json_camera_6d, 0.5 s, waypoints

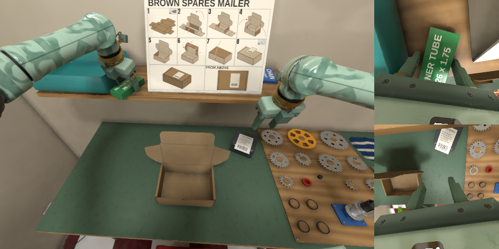R 255 2 520, -3 53 85, 99 -7 8, 50. L -223 -150 592, 3 44 90, 90 38 -21, 69. Base. Head -6 45. Camera 736, 0 -70 -71
{"right": {"position": [0.255, 0.002, 0.520], "rotation": [-0.101, -0.844, 0.527, 0.994, -0.068, 0.081], "gripper": 0.050}, "left": {"position": [-0.223, -0.150, 0.592], "rotation": [0.439, -0.814, 0.381, 0.898, 0.385, -0.214], "gripper": 0.069}, "base": [0.000, 0.000, 0.000], "head": [-0.106, 0.792]}

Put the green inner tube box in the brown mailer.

{"right": {"position": [0.256, 0.002, 0.520], "rotation": [-0.101, -0.844, 0.527, 0.994, -0.068, 0.081], "gripper": 0.050}, "left": {"position": [-0.222, -0.150, 0.593], "rotation": [0.440, -0.813, 0.380, 0.897, 0.386, -0.213], "gripper": 0.043}, "base": [0.000, 0.000, -0.001], "head": [-0.106, 0.792]}
